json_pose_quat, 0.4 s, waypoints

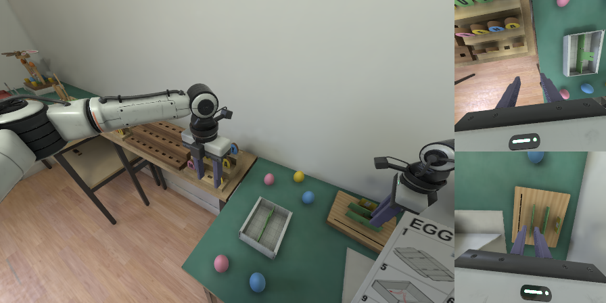R 504 -379 72, 0 1 -100, 87 -48 0, 20. L 499 140 148, 0 1 -100, -37 -93 0, 54. Base. Camera 153 16 569, 75 14 -65, 19 -98 0
{"right": {"position": [0.504, -0.379, 0.072], "rotation": [0.002, -0.862, -0.508, -0.003], "gripper": 0.020}, "left": {"position": [0.499, 0.140, 0.148], "rotation": [0.002, -0.982, 0.186, 0.002], "gripper": 0.054}, "base": [0.000, 0.000, 0.000]}

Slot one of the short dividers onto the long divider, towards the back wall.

{"right": {"position": [0.505, -0.383, 0.042], "rotation": [0.000, -0.859, -0.512, 0.001]}, "left": {"rotation": [0.002, -0.983, 0.186, 0.003]}, "base": [0.000, 0.000, 0.001]}
